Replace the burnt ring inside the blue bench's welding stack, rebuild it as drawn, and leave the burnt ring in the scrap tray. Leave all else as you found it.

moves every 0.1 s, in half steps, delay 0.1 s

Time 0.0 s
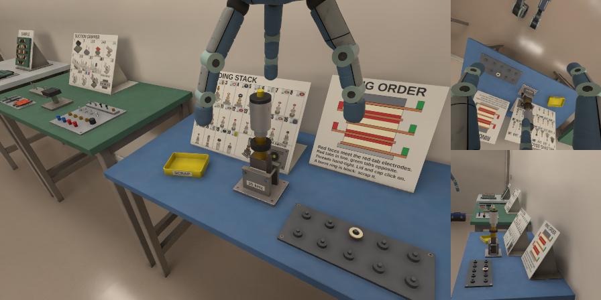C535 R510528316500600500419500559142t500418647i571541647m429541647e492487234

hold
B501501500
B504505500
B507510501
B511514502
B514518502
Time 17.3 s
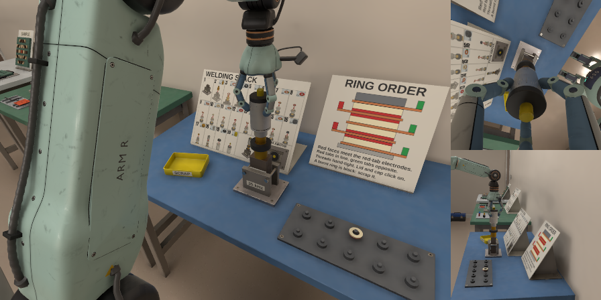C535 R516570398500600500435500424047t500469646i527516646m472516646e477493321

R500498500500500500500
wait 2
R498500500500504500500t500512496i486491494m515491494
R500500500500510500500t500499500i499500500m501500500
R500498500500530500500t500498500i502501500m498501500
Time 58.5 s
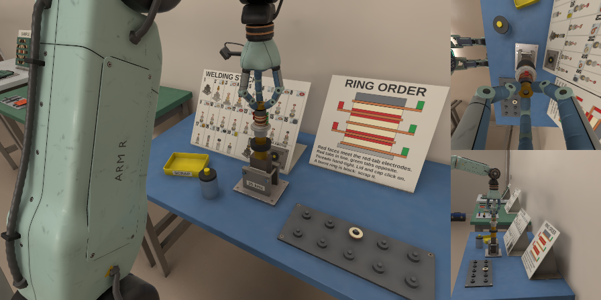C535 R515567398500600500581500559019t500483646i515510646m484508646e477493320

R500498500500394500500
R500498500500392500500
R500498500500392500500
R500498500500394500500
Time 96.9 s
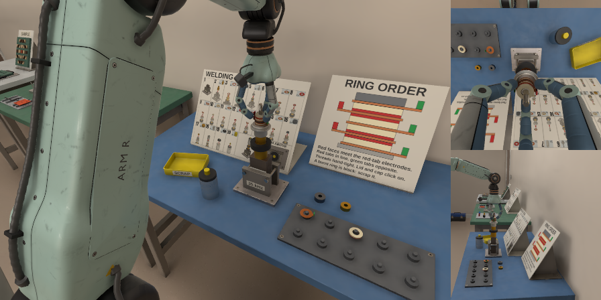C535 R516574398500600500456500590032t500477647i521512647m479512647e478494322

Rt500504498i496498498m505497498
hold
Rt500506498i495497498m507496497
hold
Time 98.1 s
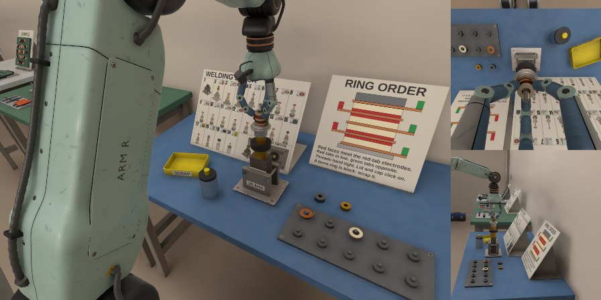C535 R516572398500600500456500590026t500479647i518511646m482511646e477494321

R500498500
hold
hold
hold
R500488500
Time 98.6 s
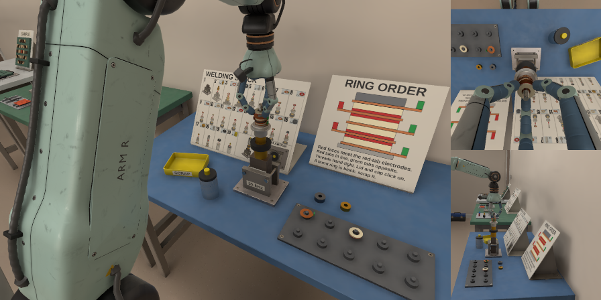C535 R516572398500600500456500590026t500479647i518511646m482511646e477494321

R500472500
R502450498
R504436492
R511448473
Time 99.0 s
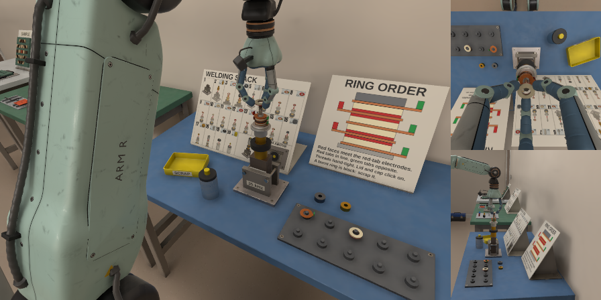C535 R516562397500600500456500590026t500479647i518511646m482511646e477493320

R519472449
R528494425
R535510410
R535520404
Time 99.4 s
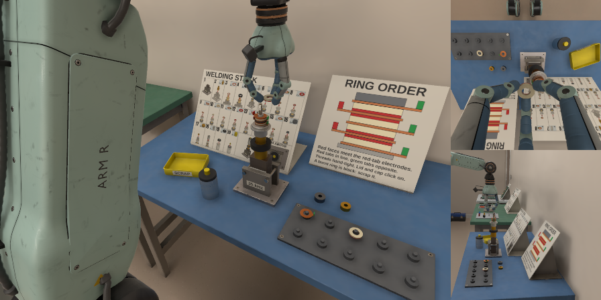C535 R522559382500600500456500590026t500479647i518511646m482511646e474488310

R535528406
R533546412
R528564423
R521580445
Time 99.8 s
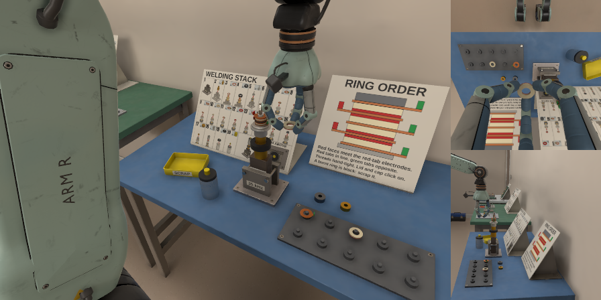C535 R529567364500600500456500590026t500479647i518511646m482511646e471486303

R516594461
R511602475
R507604484
R505604488
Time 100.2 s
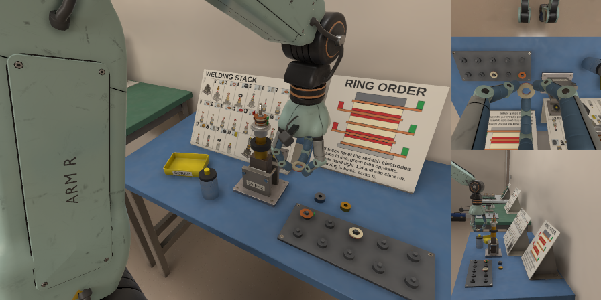C535 R532589356499600500456500590026t500479647i518511646m482511646e473486304

R505604488
R505606488
R503602488
R503598490
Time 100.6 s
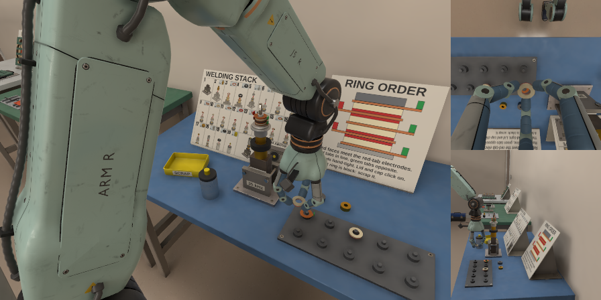C535 R533612354500600499456500590026t500479647i518511646m482511646e482491311

R502590494
R502570496
R500548498
R500530500
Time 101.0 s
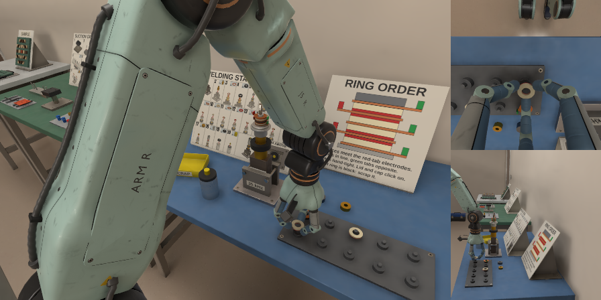C535 R533630353500600499456500590026t500479647i518511646m482511646e491498319

R500518502
R500510500
hold
hold
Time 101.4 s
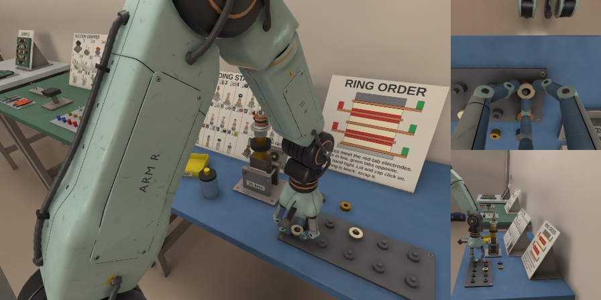C535 R533634353500600500456500590026t500480647i518511646m482511646e494500321

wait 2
Rt500502499i497499499m503498499
R500498500t500501500i499500500m501500500
R500492500t500498500i502501500m498501500
R500486500t500496500i504502500m496502500
R500474500t500493500i506503500m495503500
R500464500t500494500i504502500
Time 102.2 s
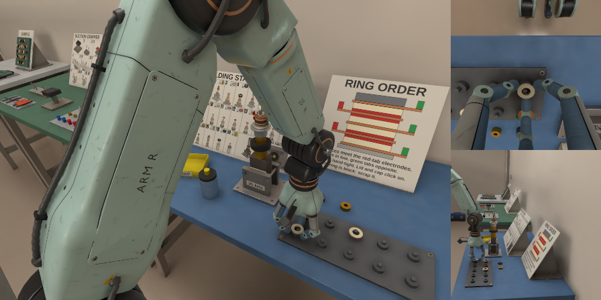C535 R533631353500600500456500590032t500476647i521512646m479512647e492498320

R500468500
R500480500t500499500
hold
R500498500
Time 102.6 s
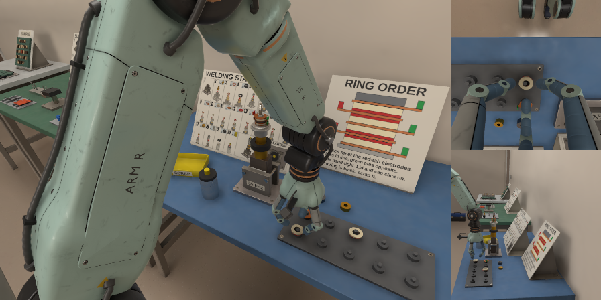C535 R533625353500600500456500590040t500472647i524514646m476514647e489496318

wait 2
Ri501500500
Rt500493502i507504502m493504502
Rt500475505i522512505m478512504
Rt500460503i537521503m463521502
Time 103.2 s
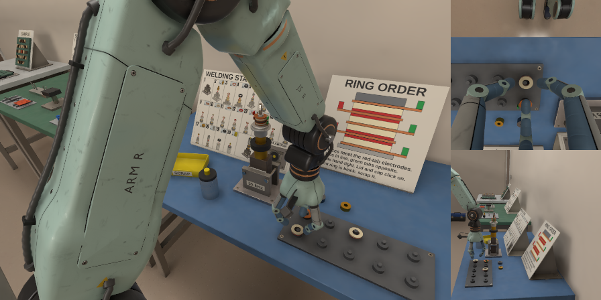C535 R533625353500600500456500590048t500468648i527516648m473516648e489496317

Rt500456498i539523498m461522498
Ri528516495m472516495
Rt500484496m486508496
hold
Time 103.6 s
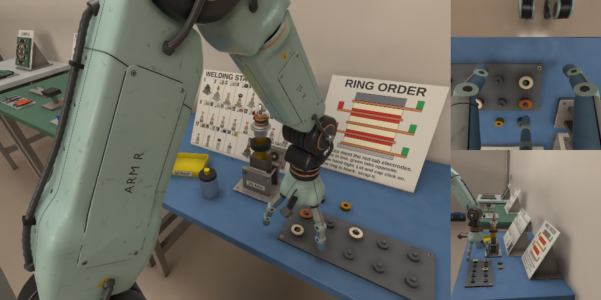C535 R533625353500600500456500590141t500421648i568539648m432539648e489496317

Rt500498499
R500498500t500505500i495497500m505497500
R500488500t500512500i490494500m510494500
R500472502t500512500i490494500
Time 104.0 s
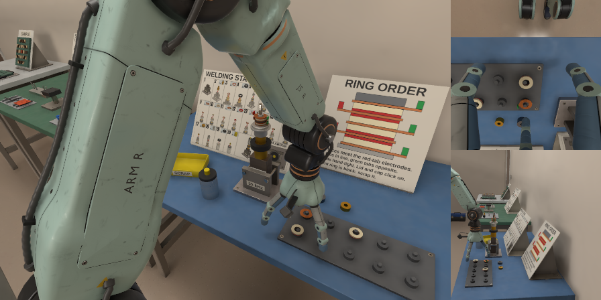C535 R533625353500600500456500590141t500421647i568539647m433539647e489496317

R498446506t500509499i491495499m509495499
R495424510t500506499i491495499m509495499
R495408510t500505500i490495500m509495500
R495398512t500506500i489494500m510494500
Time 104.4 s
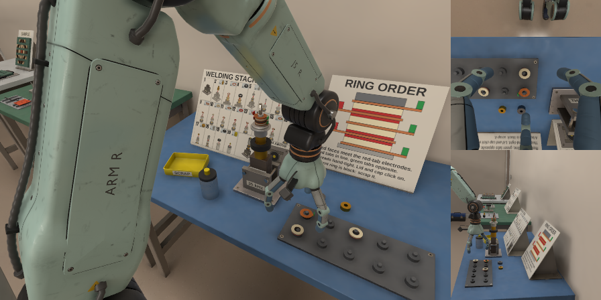C535 R533608354500600500456500590110t500434647i554531646m446531647e481490311

R493396514t500507500i489494500m511494500
R495394514t500508500i490494500m510494500
R495396518t500508500i490494498m510494499
R491398524t500508500i490494494m510494495
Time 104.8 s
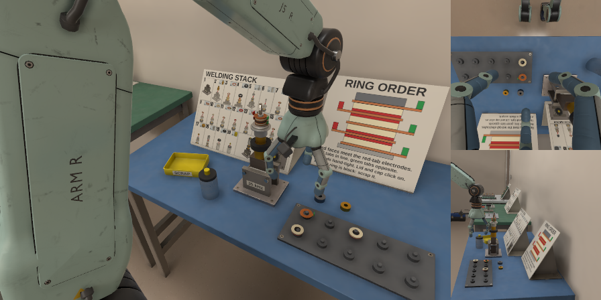C535 R532588357500600500456500590089t500442647i543525646m457525647e474487305

R486406539t500508500i490494491m510494491
R479416557t500509499i489493488m512493487
R474436573t500511496i490494492m510494491
R469454587t500512492i496498495m504498495
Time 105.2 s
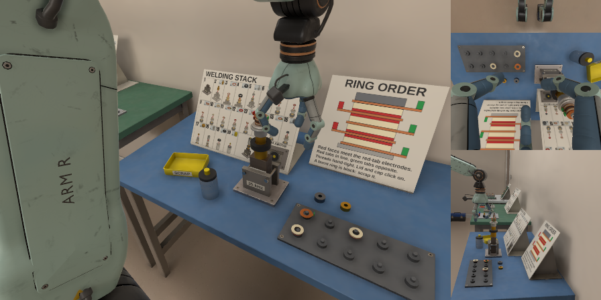C535 R528568367501600500456501590060t500453646i529516636m471517636e471486303

R465470596t500512489i497499498m503499498
R463482596t500512489m502499499
R465492592t500508498i497498499m503498499
R470502581t500498504i495497498m505497498
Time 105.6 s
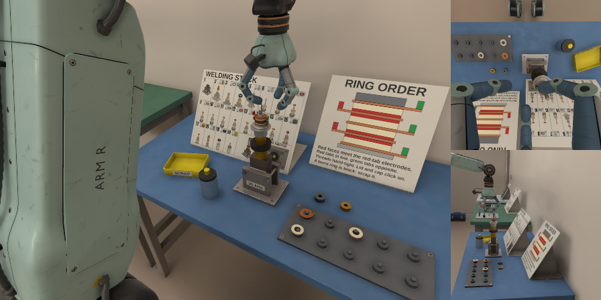C535 R519562389500600499456501590042t500470634i525514632m475514632e475490315

R479526559t500496503i500499500m501500500
R488550533t500501496m499501501
R495560512t500505494i502501501m498501501
R498556502t500505496
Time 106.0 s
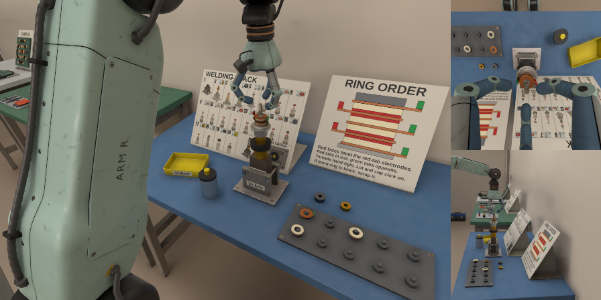C535 R516569398500600499456501590041t500468635i524513632m477514632e477493321

R500542500t500500499i498499499m502499499
R500528500t500501500i500501500m499500500
R500514500m499500500
Ri501501501
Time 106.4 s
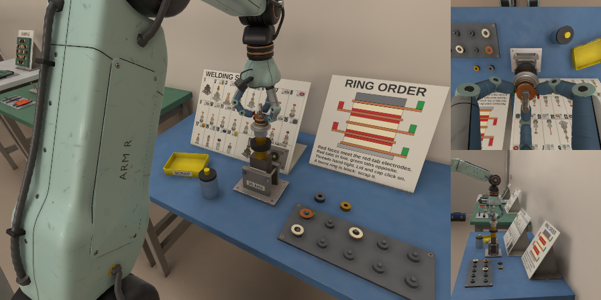C535 R516577398500600499456500590039t500471633i523514632m476514632e478494322

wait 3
Rt500506500i496497500m509495500
R500498498
Ri496497500m504498500
Rt500503500i495497500m503498500
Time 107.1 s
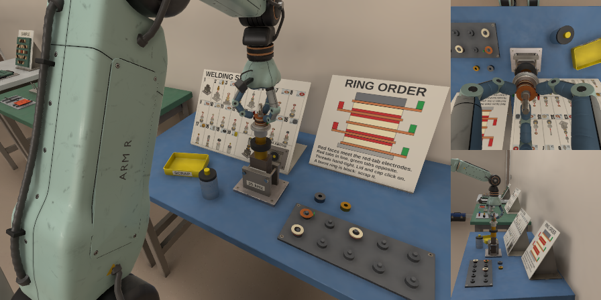C535 R516577398500600500456500590031t500476633i522512633m481511633e478494322

Rt500503500m501500500
Rt500500499i499500500
R500502500i497499498m503499498
Rm503498498
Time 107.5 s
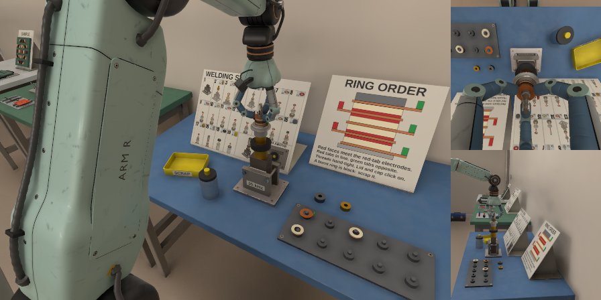C535 R516577398500600500456500590027t500478633i519511633m482510633e478494322

Rt500501499i496498498m504498498
hold
R500500500
hold
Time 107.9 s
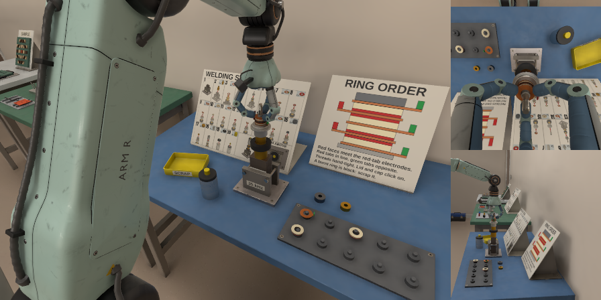C535 R516577398500600500456500590026t500478632i518510632m483510632e478494322

R500498500
Ri498499499
R500494500
R500490500
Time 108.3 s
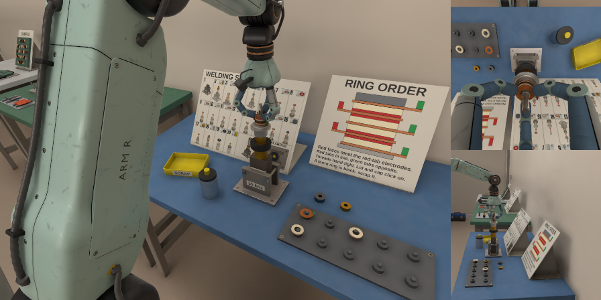C535 R516577398500600500456500590025t500478632i518510632m483510632e478494322

R500488500
R500490500
R500492500
hold
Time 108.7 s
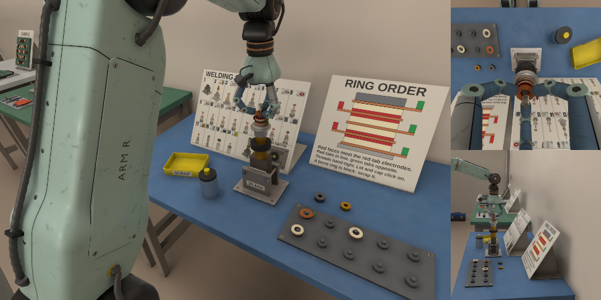C535 R516575398500600500456500590025t500478632i518510632m483510632e478494322

hold
hold
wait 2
R500486500
R500472498
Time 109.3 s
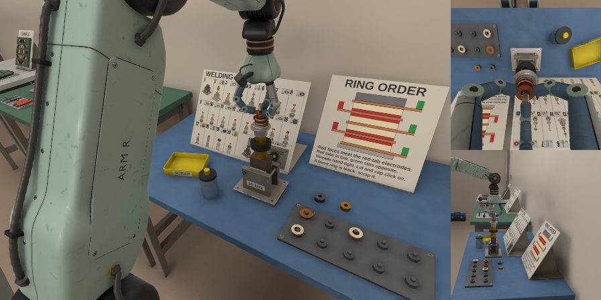C535 R516574398500600500456500590025t500478632i518510632m483510632e478494322

R502452496
R509442490
R523454475
R540476458
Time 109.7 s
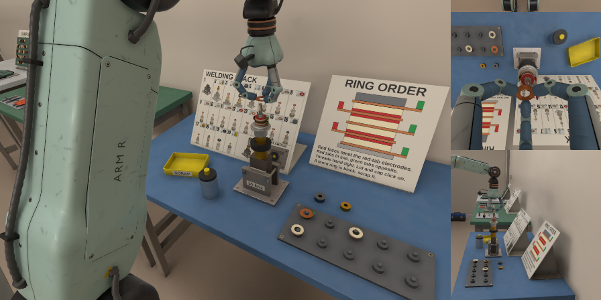C535 R518562395500600500456500590025t500478632i518510632m483509632e477492319

R557498441
R570512428
R572520426
R572530428
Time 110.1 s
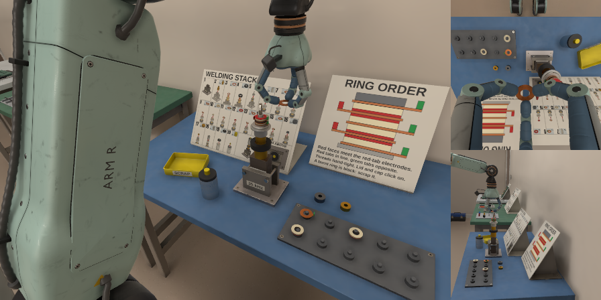C535 R530563383500600500456500590025t500478632i518510632m483509632e478491314

R566548431m503497499
R557564441
R544578454
R536592464
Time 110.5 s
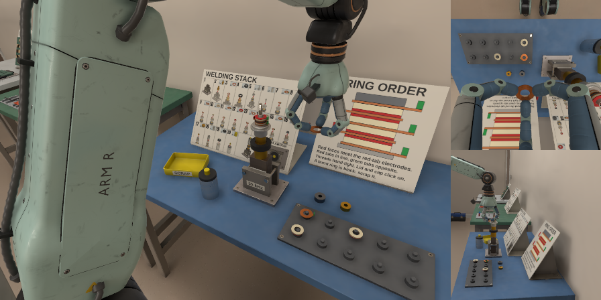C535 R544575369499600500456500590025t500478632i518510632m483509633e481491312

R528598471
R519600479
R517604481
R519604481i499499500
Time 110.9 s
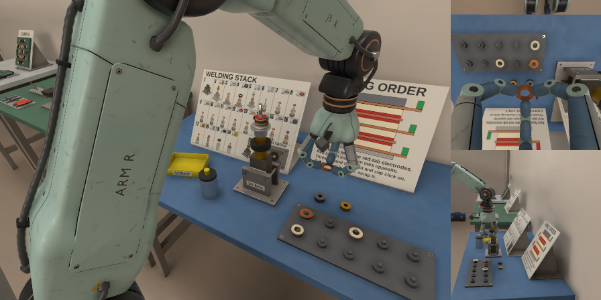C535 R550597363499600500456500590025t500478632i518510632m483509633e488494315

R519604481
R517600483
R513596487
R509588490
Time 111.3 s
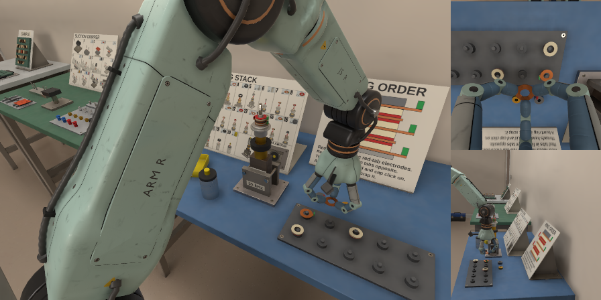C535 R554620359499600499456500590025t500477632i518509633m484509633e497501320

R504568494
R502550498
R500530500
R498520500
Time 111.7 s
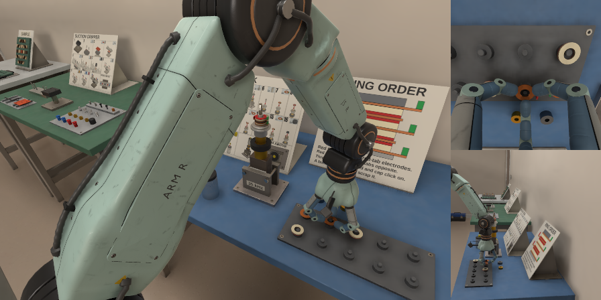C535 R555634358500600499456500590025t500477632i518509633m484509633e504508324

hold
R500502500
hold
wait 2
Rt500501500i499499500m501499499
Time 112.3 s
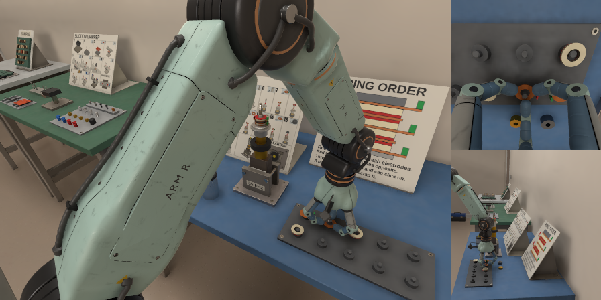C535 R555636358500600500456500590025t500477632i518509633m484509633e505509325

R500498500t500500499i500499500m501500500
R500490500t500498500i502501500m498501500
R500480500t500495500i504503500m496502500
R500466500t500492501i507505500m491505500
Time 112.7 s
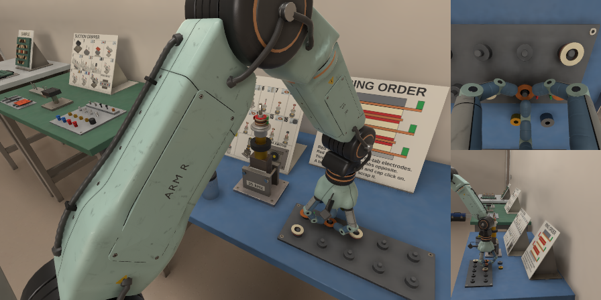C535 R555634358500600500456500590027t500476632i519510633m483509633e505509325

R500456500t500496500i505504500
R500460500t500499500m495503500
R500474500
Rm500501500
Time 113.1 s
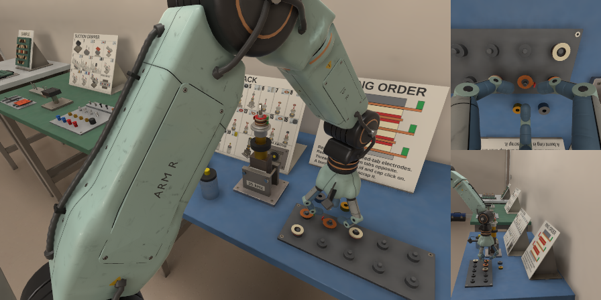C535 R555626358500600500456500590040t500471632i524514633m475513633e501505322

R500498502
hold
R500500500
hold
Rt500494506i506503506m495503506
Rt500481513i520512514m480511514
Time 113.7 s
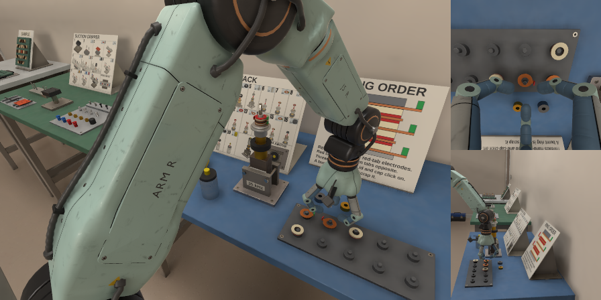C535 R555625358500600500456500590041t500471633i524514633m476514633e501504322

Rt500461515i532518515m468518515
Rt500459509i536521508m464521508
Rt500469501i527516501m473516501
Rt500482498i517510498m483510498
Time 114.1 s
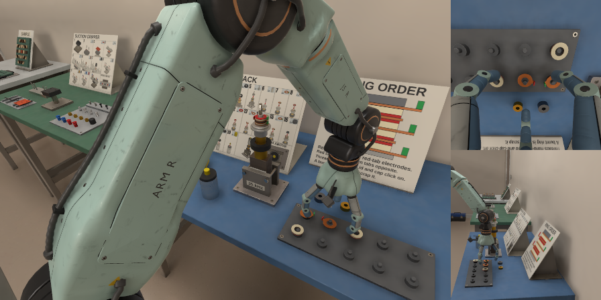C535 R555625358500600500456500590110t500436649i554531649m446531649e501504322

hold
Rm497502499
Rt500501500i499499500m501499500
R500492500t500515500i490494500m510494500
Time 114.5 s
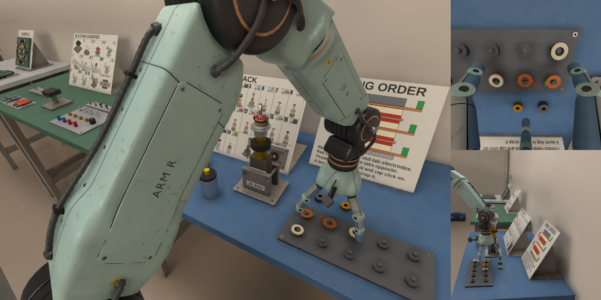C535 R555625358500600500456500590142t500418647i571541647m429541647e501504322

R498478502t500513500
R494456506t500510499i491495499m509495499
R489434509t500505499i492495499m508495499
R487416513t500504500i491495500m509495500
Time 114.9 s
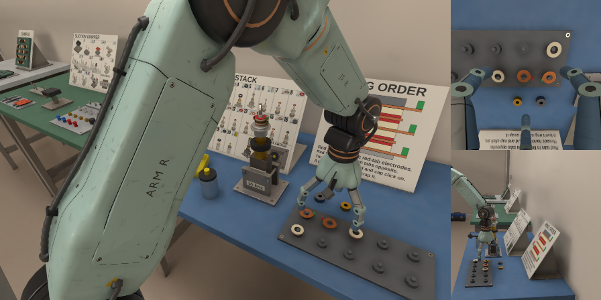C535 R554618359500600500456500590121t500432647i560534647m440534647e498502320

R485406515t500505500i490494500m510494500
R483400517t500506500i490494500m510494500
R481400519t500507500i490494500m510495500
R483400519t500508500i490494500m510494500
